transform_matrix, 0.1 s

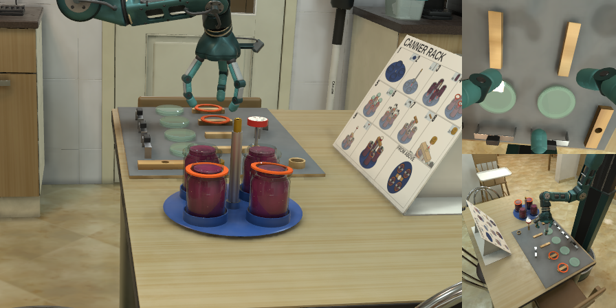R 406 -61 114, -1 -1 -100, -55 -83 1, 84, tips 0 -50 152, 44 25 152, -43 25 152. Base. Camera -175 -1592 509, 36 88 -30, 93 -36 5
matrix: 0.834 -0.552 -0.008 0.406 -0.552 -0.834 -0.009 -0.061 -0.002 0.012 -1.000 0.114; gripper: 0.084; thumb: 0.000 -0.050 0.152; index: 0.044 0.025 0.152; middle: -0.043 0.025 0.152
base: 0.000 0.000 0.000

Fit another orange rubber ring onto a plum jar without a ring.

matrix: 0.903 -0.431 -0.002 0.432 -0.431 -0.903 -0.002 -0.001 -0.001 0.003 -1.000 0.098; thumb: 0.000 -0.049 0.152; index: 0.043 0.025 0.152; middle: -0.044 0.025 0.152
